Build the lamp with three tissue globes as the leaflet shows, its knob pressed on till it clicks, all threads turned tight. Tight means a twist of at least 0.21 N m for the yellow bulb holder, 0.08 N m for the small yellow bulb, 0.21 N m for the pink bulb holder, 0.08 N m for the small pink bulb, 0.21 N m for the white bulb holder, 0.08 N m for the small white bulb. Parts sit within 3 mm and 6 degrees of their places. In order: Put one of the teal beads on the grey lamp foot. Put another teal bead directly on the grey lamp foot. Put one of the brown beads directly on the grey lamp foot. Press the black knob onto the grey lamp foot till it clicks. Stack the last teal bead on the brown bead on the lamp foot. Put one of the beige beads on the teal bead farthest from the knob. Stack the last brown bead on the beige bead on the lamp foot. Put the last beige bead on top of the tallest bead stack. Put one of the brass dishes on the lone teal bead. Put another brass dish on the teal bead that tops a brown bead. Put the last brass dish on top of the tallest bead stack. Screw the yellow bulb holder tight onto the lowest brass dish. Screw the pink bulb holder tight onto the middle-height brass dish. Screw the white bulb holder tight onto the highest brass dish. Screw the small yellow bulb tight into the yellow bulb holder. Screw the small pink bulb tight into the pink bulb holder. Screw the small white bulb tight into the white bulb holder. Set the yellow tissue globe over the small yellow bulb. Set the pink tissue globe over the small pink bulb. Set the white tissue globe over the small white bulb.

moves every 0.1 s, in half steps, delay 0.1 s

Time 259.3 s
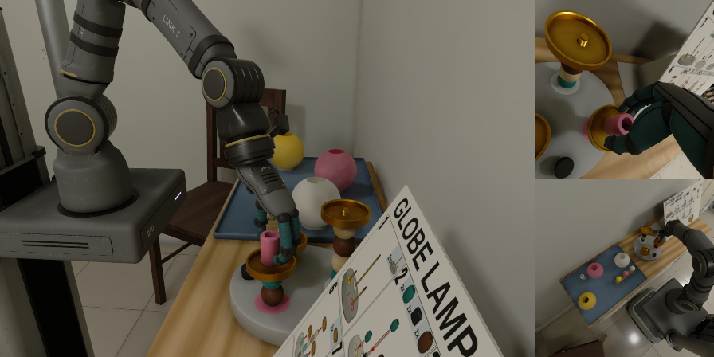C522 R500570365483597518567524430040t512513604i518566606m504566605e438480417

R506502505512378519500
R505502507508378521500
R503504508502378522500
R501504508498378516500
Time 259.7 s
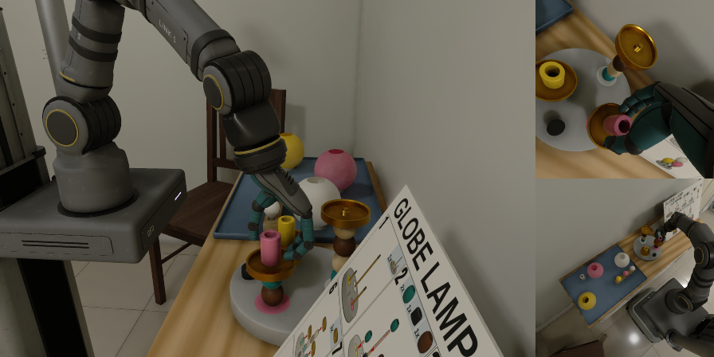C522 R500570365464593505592536486040t512513604i518566606m504566605e442482411

R497502508497380510500
R495500506499380506500
R495500506500380502500
R494500503500380502500
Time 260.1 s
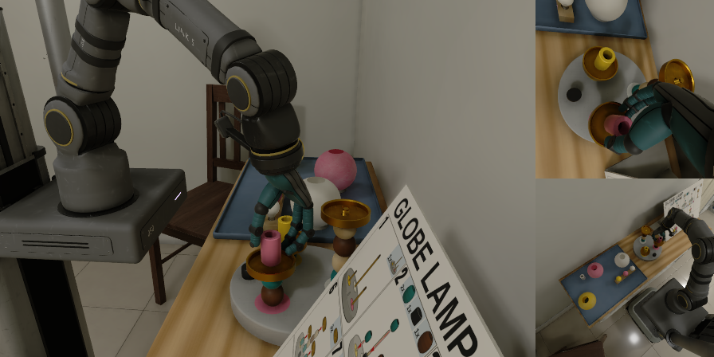C522 R500571365467590472569544557040t512513604i518566606m504566605e445485406

R494500501500380500500
R492500501500380500500
R492500499500382500500e504502498
R492500499500390500500
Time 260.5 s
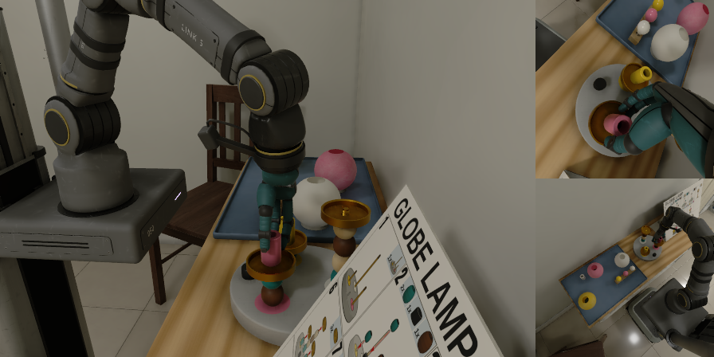C522 R500571365495590457512544589040t512513604i518566606m504566605e445486405

R494498497500404502500
R498500498500438502500
R500500498500470500500
R500500500
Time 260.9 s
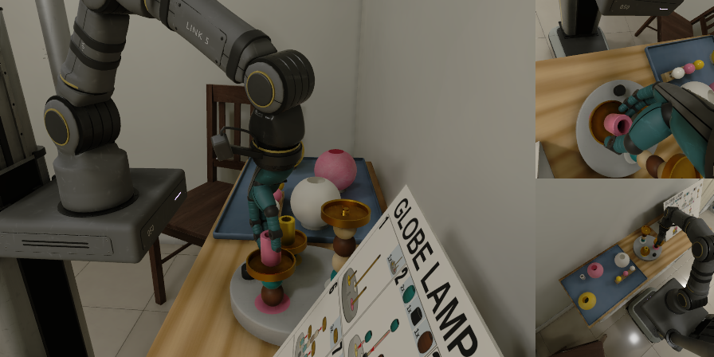C522 R499571365517590460465544583040t512513604i518566606m504566605e445486405

hold
hold
Rt500504500i499497500m500497500
Rt500506500i499494500m500495500
Rm500495500
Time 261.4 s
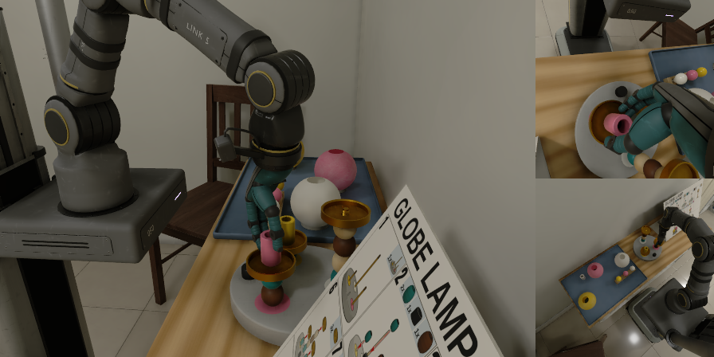C522 R499571365518590460464544583039t513514604i518565606m504565605e445486405

Rt500504500i500494500m500495500
Rt500499500i500494500m500495500
Ri500499500m500495500
Rm500495500
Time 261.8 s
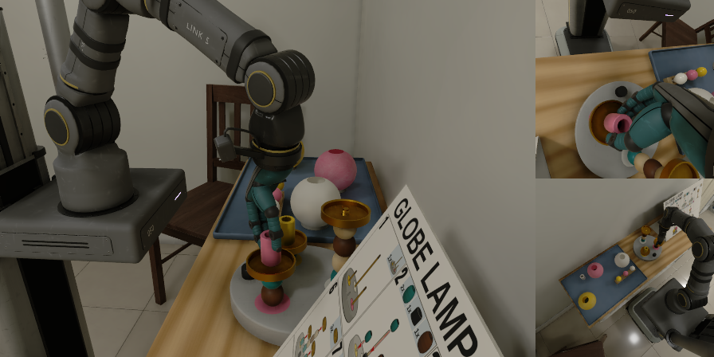C522 R499571365518590460464544583030t513516604i518560606m504558606e445486405

Rt500504500i500495499m500499500
Rt501513497i500489497m500497498
R500498498500504500500t502520495i500485496m500494497
R502498500500524500500t501517496i500487497
R504498500500552500500t501517496i499486497m500493498
R506500501498584500500t502519495i499485496m500492498
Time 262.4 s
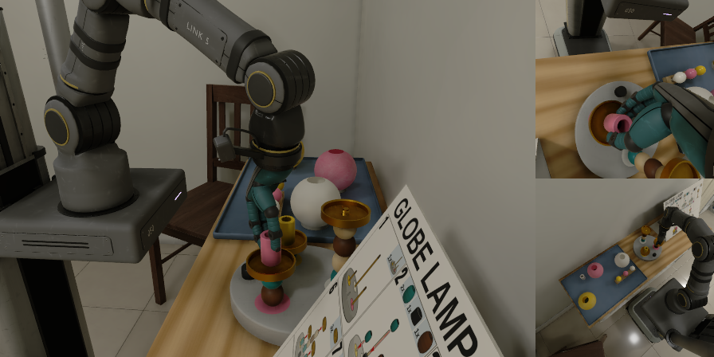C522 R499571365514590459471543585026t512519604i519557606m503558605e445486405

R508500499498608500500t503522494i498484495m500491497
R510500499498622500500t503523493i499483494
R509500495500628500500
R509498495498628500500t503523493
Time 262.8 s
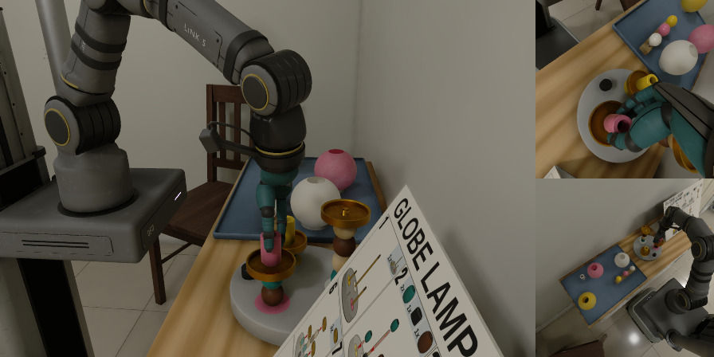C522 R500571365486590459529543585025t512519604i518556606m503557605e446486405

R507498493498628500500
R505498492498628500500
R503498490498630500500
R501500490498628502500
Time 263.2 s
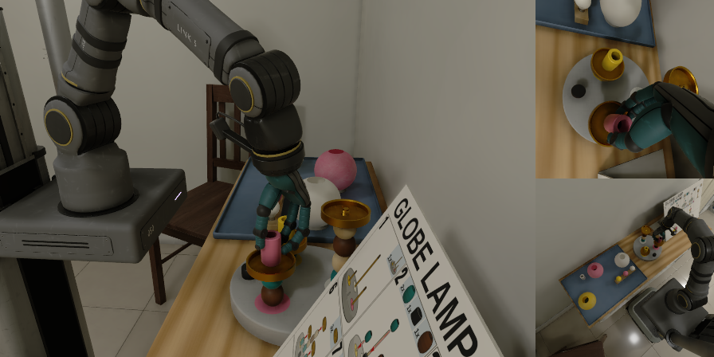C522 R500571365463590478577543547025t512519604i519556606m503557605e445485407

R499500490500628502500
R497498492500628502500
R495498491500630502500e506498533
R495500493500630502500e510500535
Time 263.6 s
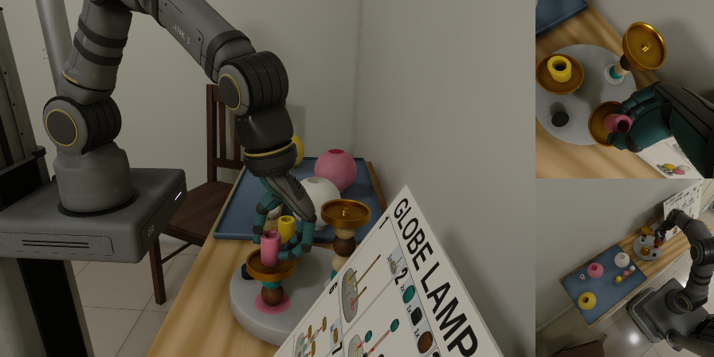C522 R500571364460590516585543469025t512520604i519557606m503557605e445484412

R493500493500628502500
R492500495500628502500t505523493i498483494
R490500497502628502500
R490498499502628502500
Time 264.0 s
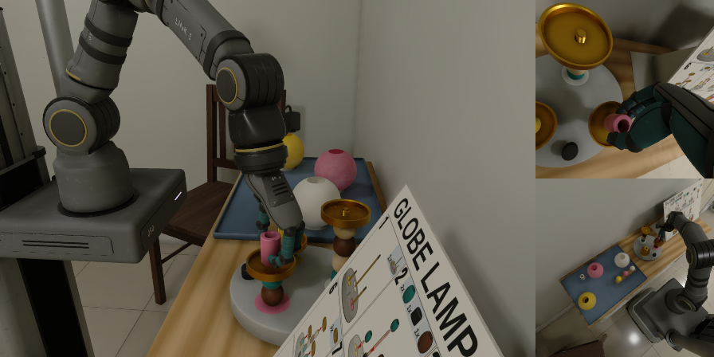C522 R500571364483590539537543417025t512520604i519557606m503557605e447484418

R492498501502630502500
R492498503502630502500e532520536
R491500505502630500500e537524534
R493498505502628500500
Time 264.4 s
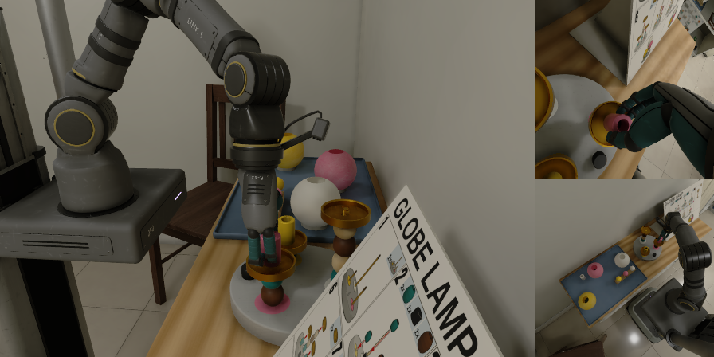C522 R499571364517590540466543416025t513520604i519557606m503557605e452487425

R495498508502628500500
R495498508502628500500
R497498508502626498500
R499500508502618498500
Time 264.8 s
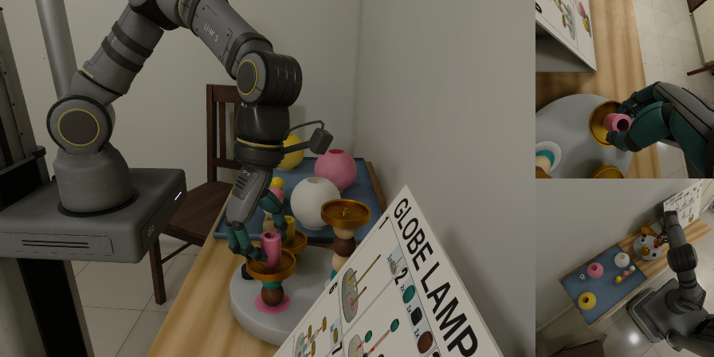C522 R499571365540590516416543465025t514520604i519557606m503557605e458492429

R499498506502602498500
R502498504500566498500
R500498502500532498500t502522493m501491497
R500498500
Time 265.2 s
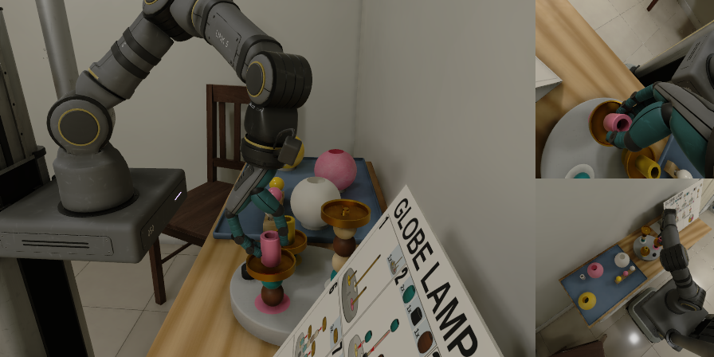C522 R499571365542590493411543513025t514520604i519557606m503557605e461495429

hold
hold
Rt501512497i498491497m501495498
Rt501500500i500499500m500499500
Rt500499500i500501500m500501500
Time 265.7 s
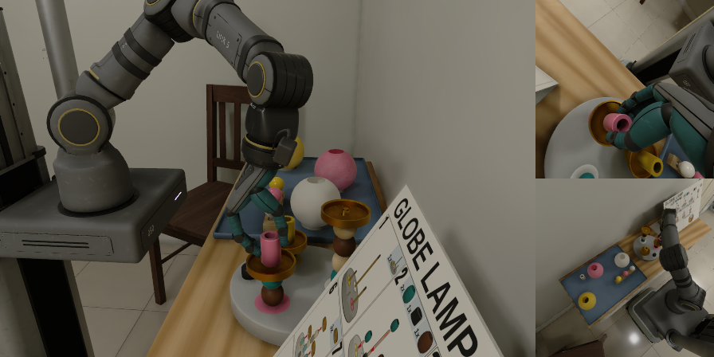C522 R499571365542590492411543517026t514519604i519558606m503557605e461495429

R500498498500496498500t500499500i500501500m500502500
R500500498500476498500t500499500i500501500m500503500
R500500496500450500500t500498500i500502500m500503500
R501500494500416500500t500493500i500507500m500507500
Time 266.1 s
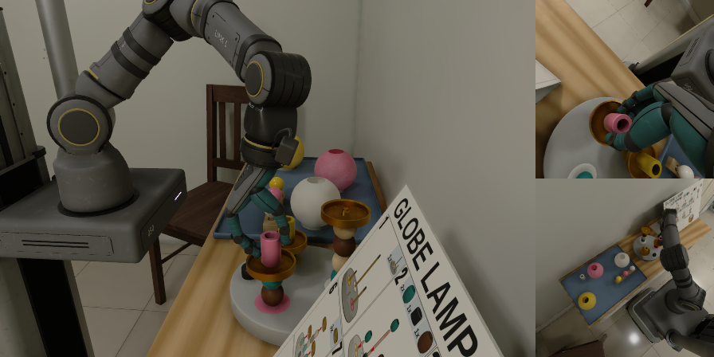C522 R499571365543590498410543505031t514516604i519560606m503560605e460494429

R503498492500392500500i499507499
R505498490500376500500t499497500i499504499
R507500493500372500500t499501500
R509500493500372500500i500499500
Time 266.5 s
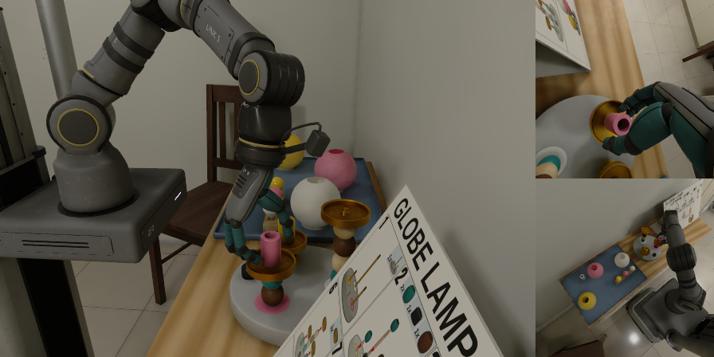C522 R499571364537590523424544452042t513511604i518566605m503566605e457491427

R509500495500372500500t500501500
R508498497500372500500
R508498499500372500500
R508500501500372500500
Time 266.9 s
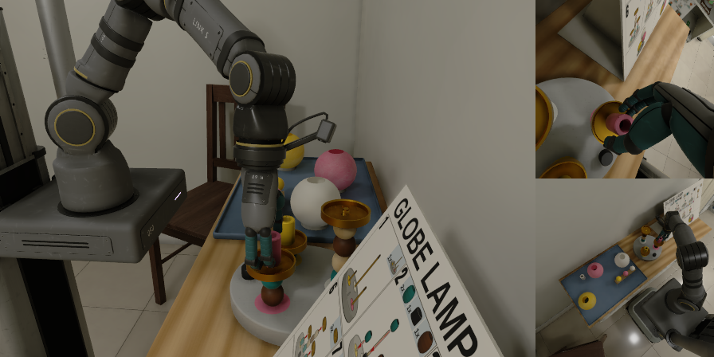C522 R500571365505590544489544411040t513513604i518565605m503566605e450486421

R508500501500372498500
R508500503500370498500
R508498505500370498500
R507498507500372500500
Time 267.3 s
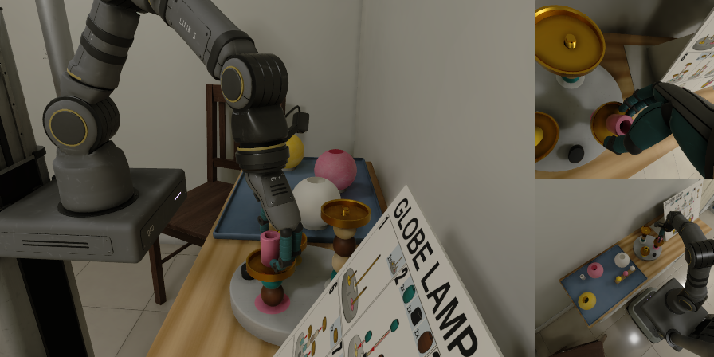C522 R500571365476590537550544425040t513513604i518565605m503566605e447484417

R505498507500372500500e494502477
R501500506500372500500
R499500508500370500500
R499500508500370500500
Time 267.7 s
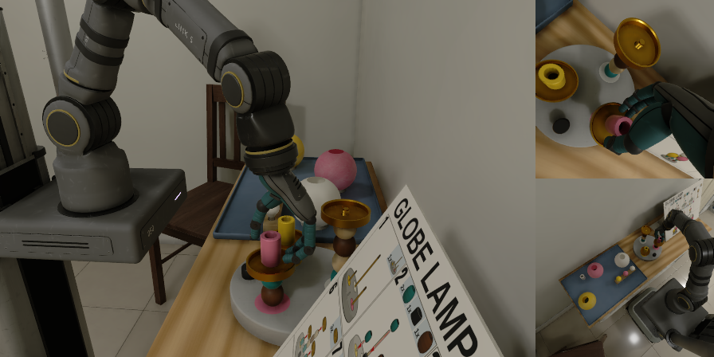C522 R500571365457590508588544483040t513513604i518565605m503566605e445484412

R497500508500372500500
R495500506500372500500
R493500505500372500500
R493500505500370500500
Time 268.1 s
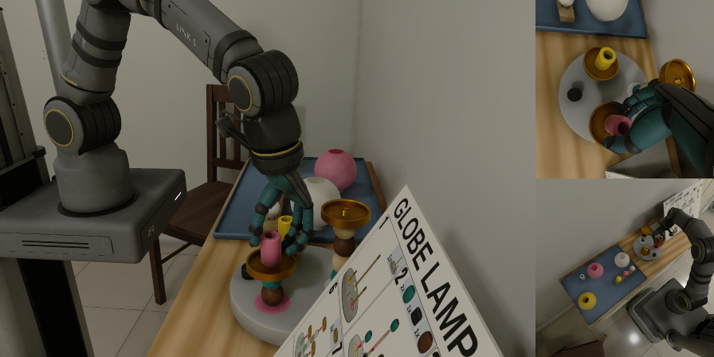C522 R500571366467590471568544558040t513513604i518565605m503566605e445485407

R494500503500370500500
R492500499500372500500
R492500499500374502500
R492498499500384502500
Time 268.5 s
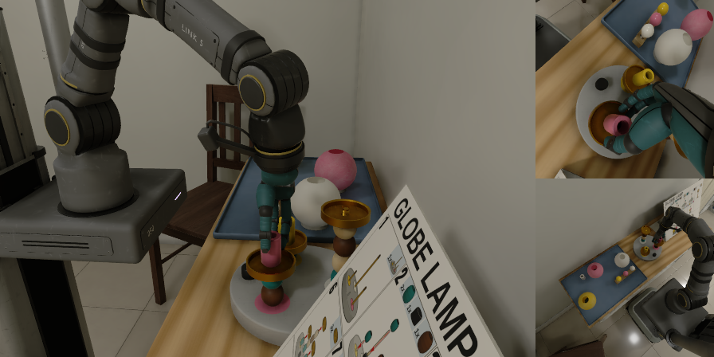C522 R499571365497590456506544590040t513513604i518565605m503566605e445486405

R494498497500398502500
R496500498500434500500
R498500498500468500500
hold
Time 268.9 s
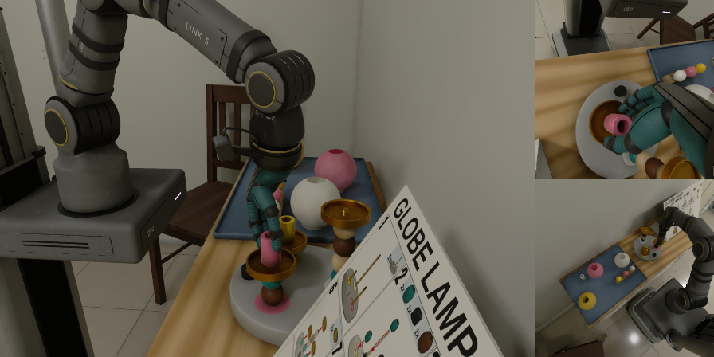C522 R499571365517590460465544583040t513513604i518565605m503566605e445486404

hold
hold
Rt500505500i500495500m500495500
R502500498
Rt500505500i500495500m500495500
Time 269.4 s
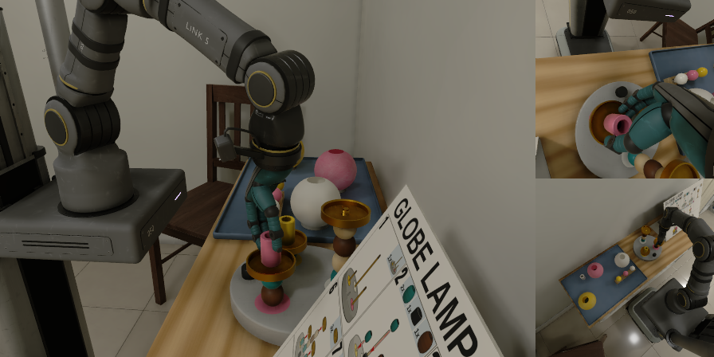C522 R499571365517590460464544582036t513515604i518563605m503564605e445486404

Rt500504500i500496500m500495500
Rt500504500i500496500m500495500
Rt500499500i500501500m500495500
Rt500501500i500499500m500499500
Rt501510498i499494499m501497499
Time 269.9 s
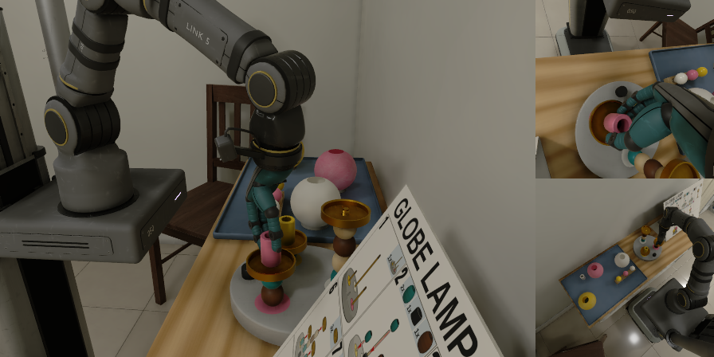C522 R499571365517590460464544582027t513519604i518559605m503558606e445486404

Rt501518496i499489498m501495498
R500500500500504500500t501518495i499489497m501494497
R502500500500524500500i499488497m500492497
R504500500500550500500t501517495
R506498501500584500500t501519495
R508498501498608500500t502521494i500486496m501491497
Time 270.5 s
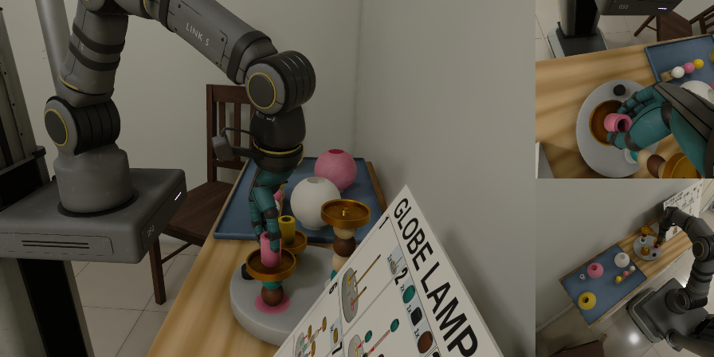C522 R499571365509590458480543588026t513520604i517558605m503558605e445486404

R510500499498622500500t502523493i500485496m501490497
R508500497498628500500t502524492e502496516
R509500495498630500500
R507498493498630500500t503524492
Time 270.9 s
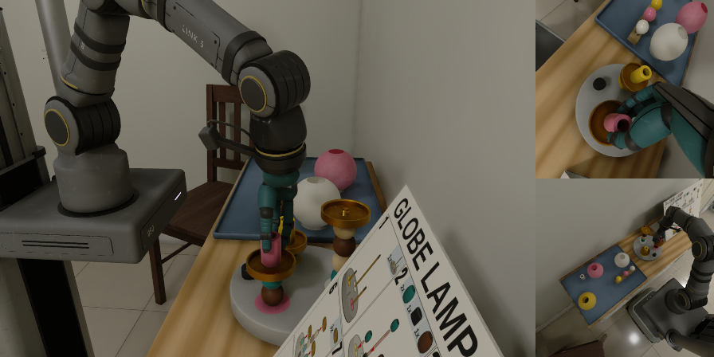C522 R500571365482590461537543582025t512520604i519558605m503558605e445486405

R507500493498628500500
R505500492498628500500
R503500490498628500500
R501500490500628502500
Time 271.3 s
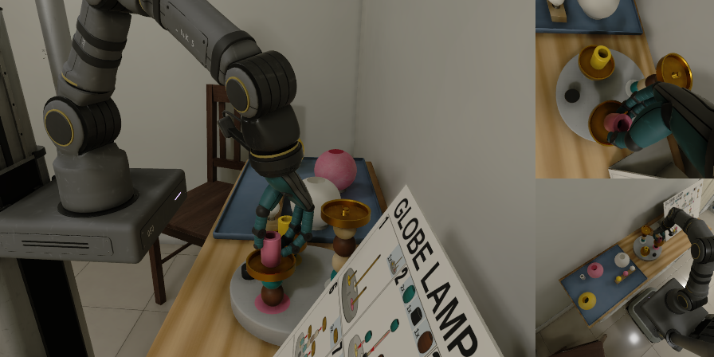C522 R500571365458590490588543521025t512520604i519558605m503558605e445484409

R499500492500628502500
R499500492500628502500
R497500492500630502500
R495500493500630502500e516502536
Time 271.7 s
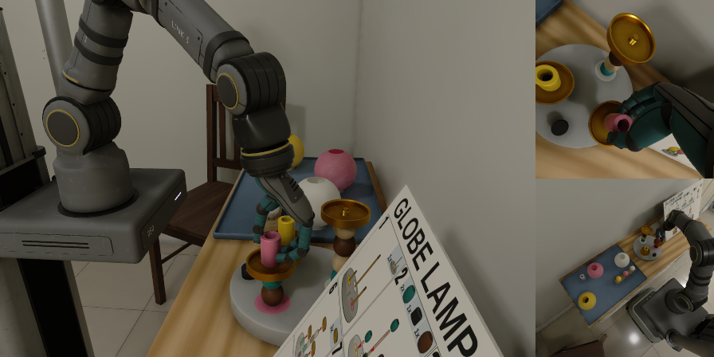C522 R500571364464590523577543453025t512520604i519558605m503558606e445484414

R494500495502630502500
R492498495502628502500
R492500497502628500500
R492500499502630500500
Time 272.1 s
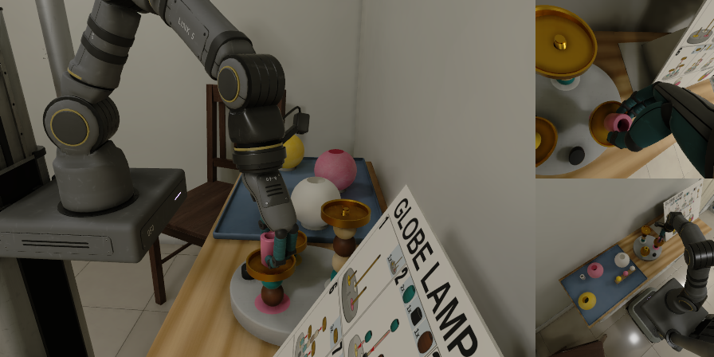C522 R500571364487590541528543414025t512520604i519558605m503558606e447484418

R492500501502630500500
R494500501502630502500
R494500503502628500500t504523492i498485495
R495500506502628500500e537530526
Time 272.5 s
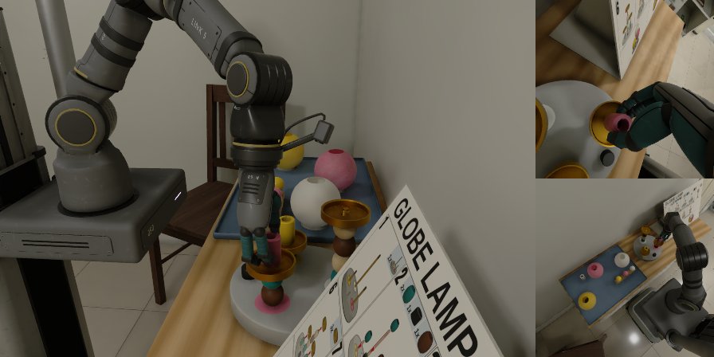C522 R499571364521590538458543420025t512520604i519558605m503558606e452487424

R495498506502630498500
R497498506502628498500
R499498506502618498500
R499498506502602498500
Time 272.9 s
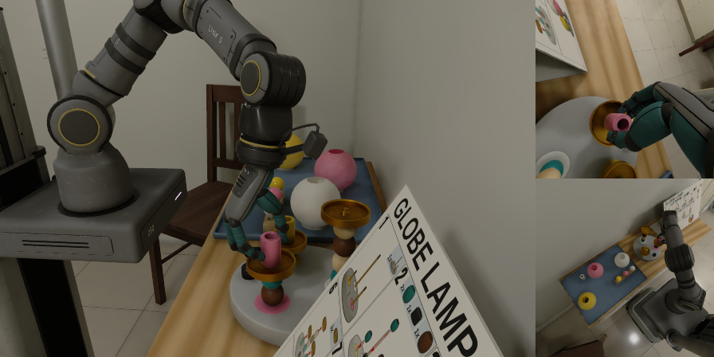C522 R499571365541590511413543474025t513520604i518558605m503558606e458492429

R500498504502566498500
hold
hold
R500498500500502496500
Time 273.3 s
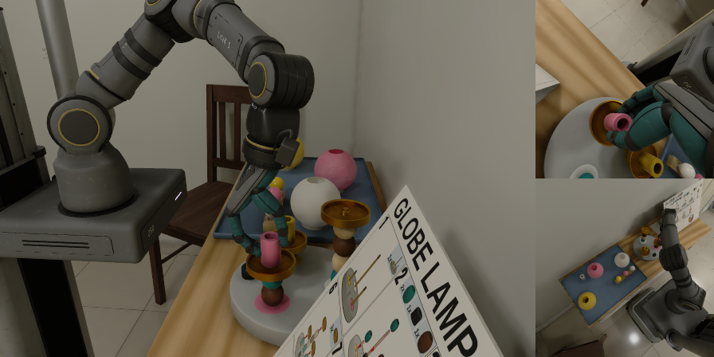C522 R499571365542591492411542516025t513521604i518558605m503558606e461495429

hold
hold
hold
hold
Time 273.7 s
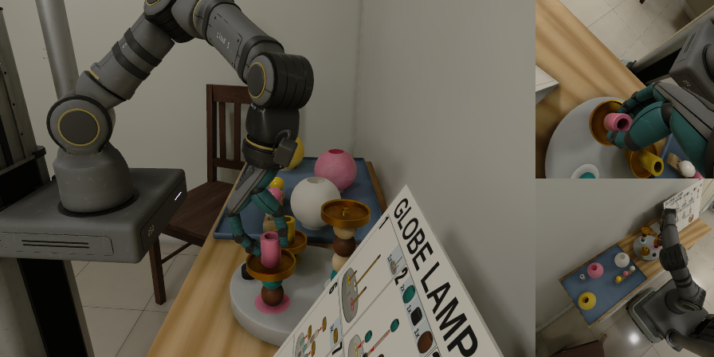C522 R499571365542590492411543517025t514521604i518558605m503558606e461495429

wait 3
Rt501512497i500492498m500495498
Rt499500500i500499500m500499500
Rt500499500i500501500m500501500
R498498500500496498500t500499500i500501500m500502500
R500498498500476500500t500499500i500502500m500503500
R500498496500448500500t500498500i500502500m500503500
